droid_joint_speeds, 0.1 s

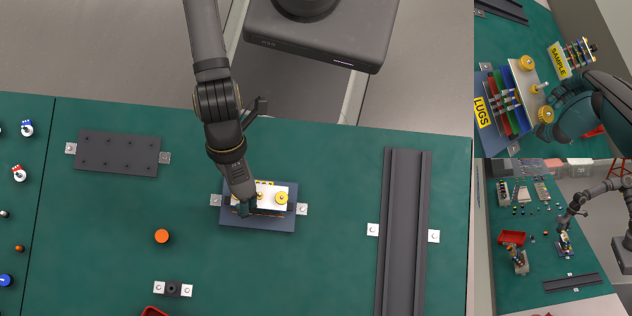R joints -100 -47 -87 109 -46 40 -15, 512 -12 113, 10 -8 -99, 80 60 3, 33, tips 12 16 105, 18 62 105, 3 62 105. Torso joints 429. Base. Camera 703 50 1344, -20 -6 -98, -27 96 -1

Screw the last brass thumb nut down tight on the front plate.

[0.00, 0.00, 0.00, 0.00, 0.01, 0.00, -0.01, 0.59, 0.000, 0.000, 0.000, 0.000, 0.000, 0.000, 0.000, 0.000, 0.000, 0.000, 0.000, 0.000, 0.00]
